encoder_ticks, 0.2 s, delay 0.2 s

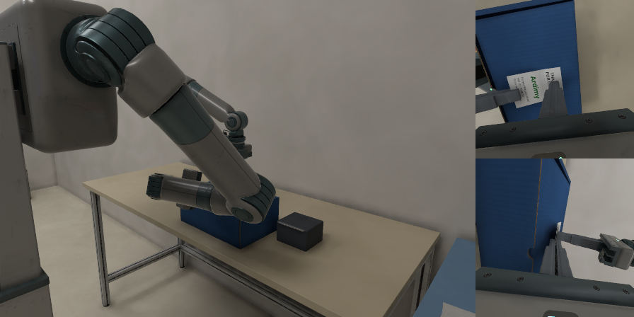R joints 39 17 -100 112 -36 -100 5, 536 -5 148, 95 -1 -30, 30 0 95, 2. L joints 88 7 -119 80 94 -61 -18, 625 -6 142, 0 0 -100, 100 -1 0, 0. Torso joints 877. Base. Camera -210 -812 528, 70 67 -23, 69 -72 0
2494,2243,908,3325,1634,906,2106,2,3052,2129,695,2954,3112,1352,1839,0,877,0,0,2048

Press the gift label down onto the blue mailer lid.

2495,2244,908,3329,1634,905,2104,13,3050,2128,694,2951,3112,1352,1838,0,877,0,0,2048
